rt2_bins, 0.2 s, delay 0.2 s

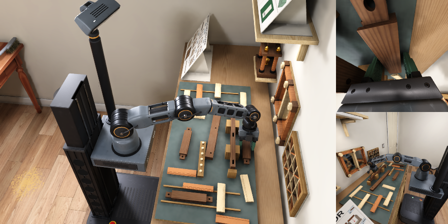R 682 76 38, 1 -34 -94, 100 2 0, 52. Base. Camera 477 -956 1322, -13 68 -72, 99 16 -3

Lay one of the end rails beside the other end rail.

0 128 129 128 128 128 128 170 128 128 128
